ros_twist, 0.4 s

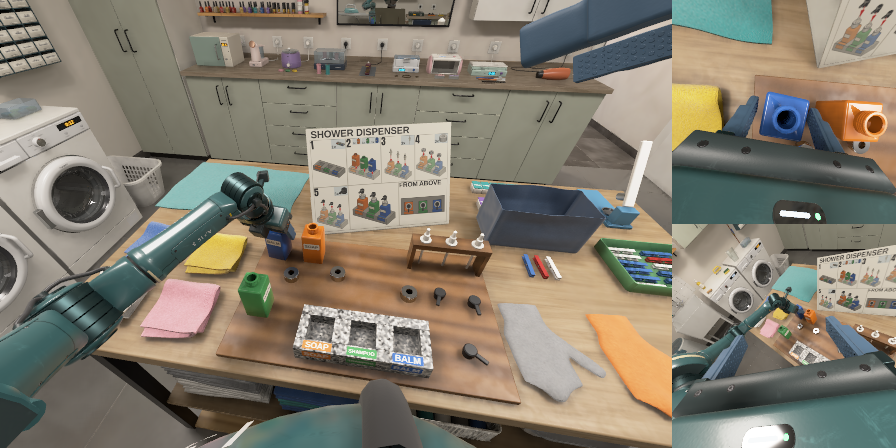R 346 -114 541, 51 71 -49, 71 -67 -23, 110. L 609 236 88, 44 -7 -89, -14 -99 0, 69. Base. Camera 112 12 579, 74 11 -66, 14 -99 0

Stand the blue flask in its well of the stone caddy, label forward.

right_twist: {linear: {x: 0.000, y: 0.000, z: 0.000}, angular: {x: 0.00, y: 0.00, z: 0.00}}
right_gripper: {position: 0.110}
left_twist: {linear: {x: -0.001, y: 0.000, z: -0.001}, angular: {x: 0.00, y: 0.00, z: 0.00}}
left_gripper: {position: 0.027}
cmd_vel: {linear: {x: 0.000, y: 0.000}, angular: {z: 0.000}}
